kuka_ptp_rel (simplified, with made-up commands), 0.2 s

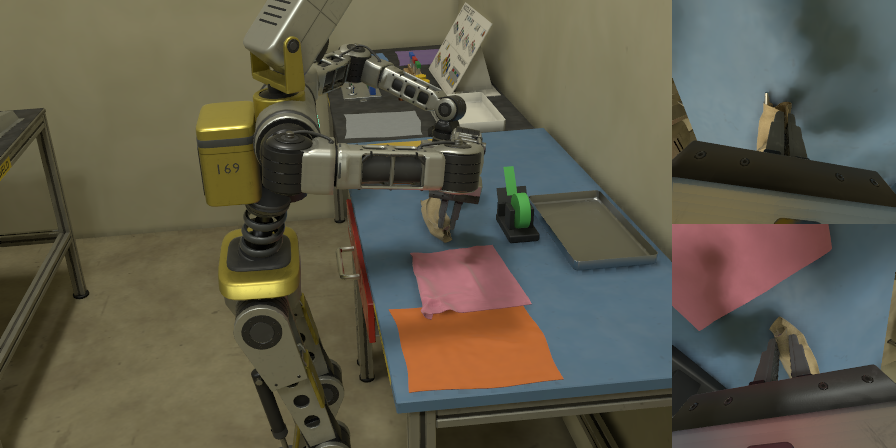R joints 83 2 -100 79 97 -73 -6, 393 89 920, -16 15 -98, -97 15 18, 15. L joints 88 58 -106 99 99 -77 -56, 405 270 920, -19 -12 -97, 98 -9 -18, 3. Torso joints 464. Base. Camera 67 -1479 1713, 4 90 -44, 100 -7 -6

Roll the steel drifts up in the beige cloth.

R: PTP_REL {A1 -1.54, A2 -1.44, A3 0.38, A4 -5.15, A5 1.16, A6 -0.94, A7 -4.22}
R: GRIP(8.1)
L: PTP_REL {A1 -1.40, A2 -2.30, A3 0.18, A4 -4.74, A5 1.61, A6 -0.54, A7 -2.13}
L: GRIP(5.7)
